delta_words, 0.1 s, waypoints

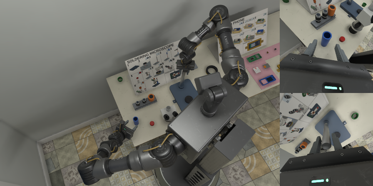R 210 1483 856, 0 100 0, 100 0 -9, 36. L -147 1605 539, 40 62 68, 86 -1 -51, 59. Base. Camera 1704, -5 90 43, 100 6 0

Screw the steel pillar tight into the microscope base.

R up 1 ccw 45 L right 0 tipaway 0
